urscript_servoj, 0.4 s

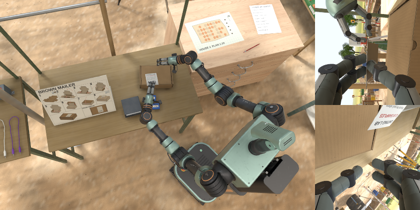R joints 46 0 61 29 -65 -58, 786 -138 164, 64 43 -64, 28 64 71, 14, tips 0 -16 145, 12 15 146, -12 15 146. L joints 29 -5 67 76 -53 -79, 709 10 166, 59 -80 -8, -6 5 -100, 0, tips 0 7 146, 12 -8 147, -12 -7 148. Torso joints 762. Base. Camera 294 483 1601, 19 -26 -95, -70 -71 6
servoj([0.8062, 0.0035, 1.0694, 0.4975, -1.1413, -1.0170]) # right
rq_move(227) # right
set_thumb([0.000, -0.016, 0.145]) # right
set_index([0.012, 0.015, 0.146]) # right
set_middle([-0.012, 0.015, 0.146]) # right
servoj([0.5006, -0.0856, 1.1694, 1.3211, -0.9164, -1.3702]) # left
rq_move(255) # left
set_thumb([0.000, 0.007, 0.146]) # left
set_index([0.012, -0.008, 0.147]) # left
set_middle([-0.012, -0.007, 0.148]) # left
set_torso([0.762])
set_base([0.000, 0.000, 0.0000])

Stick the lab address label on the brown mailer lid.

servoj([0.8060, 0.0017, 1.0324, 0.5000, -1.1064, -1.0376]) # right
set_thumb([0.000, -0.017, 0.145]) # right
set_middle([-0.012, 0.014, 0.147]) # right
servoj([0.7368, -0.2091, 0.7282, 1.3944, -0.8393, -1.6020]) # left
rq_move(254) # left
set_thumb([0.000, 0.002, 0.144]) # left
set_index([0.012, -0.007, 0.147]) # left
set_middle([-0.012, -0.005, 0.147]) # left
